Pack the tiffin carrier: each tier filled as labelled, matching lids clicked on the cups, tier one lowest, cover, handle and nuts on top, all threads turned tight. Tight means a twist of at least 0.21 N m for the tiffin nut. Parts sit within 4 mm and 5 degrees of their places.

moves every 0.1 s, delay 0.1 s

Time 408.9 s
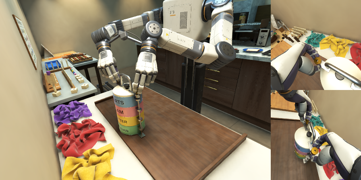C526 R473558404528596499496500400028t515526624i524568626m507568625r490541565l478540559e467507510 L497558369472596501504500600024t514472624i524433625m506433625r490458556l478458551e588544402

L500500500m500501500
Rr500500501 Lm500501500
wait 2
R501500500500501500500t500504500i500494500m499495500 L500500500500501500500t501497500i500504500m500499500r500501510l501503509
R501500500500504500500 L500501499500505500500
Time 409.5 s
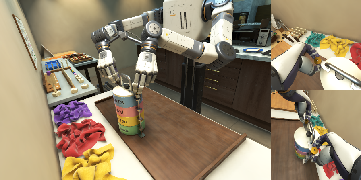C526 R473558403528596499496500400027t515526624i524568626m507568625r490541566l478540559e467508510 L497558369472596501504500600024t514472624i524433625m506433625r490458556l478458551e588544402

R500500500501515501500t500504500i500494500 L500501498500518500500i500499500r500501508
R500501502501527500500t500499500i499498499m500499499e492479513 L500501498500532500500i499500500m500502500l500500502
R501500503500534500500t501505499i499496499m500497499r500500499e493478512 L501500497500540500500t501492498i499503499m500505499r500500498l500499498
R502501503500535500500t501512497i498493498m500494498r500500497l501500498e496493508 L500499497500542500500t501487496i499507498m500508497r500500497l501500497e523492487
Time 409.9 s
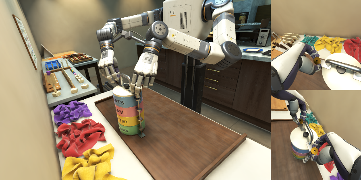C526 R473559403526596493473500404023t515528624i524564626m506566625r490541566l478540559e466504512 L497559369474596509532500595023t515471624i524433625m506433625r490460566l479461560e593544400

R501501503500538500500t501516496i498490497m500491497e500507501 L499499498500545500500t501487496i499508498l501500497
R501501503500542500500t501514496r500500497l501501497 L498500499500549501500t501486496i499509498m500506498r500500497l501500497
R501500502500545500500r500500497 L498500498500553501500r500500497
R501500501500547500500l500500498 L497500498501556501500t500488497m500505499l500500498
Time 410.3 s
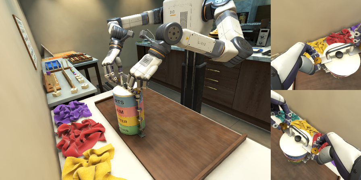C526 R474558404519596481428500430020t515530624i524564626m506566625r490541563l479540556e465503513 L497558369485596522581499559020t516469624i524433625m506435624r490460562l479461556e599539395

R502500501500547500500r500500497l500500498 L497500499501555500500r500500497l500500498
R502500502500543500500l500500498e519501467 L497500501500551501500l500500498
R502500502500537500500 L497500502500544501500r500499497l500499498
R501500502500523501500r500501497l500501498 L499500502500528501500t501487496l500499498
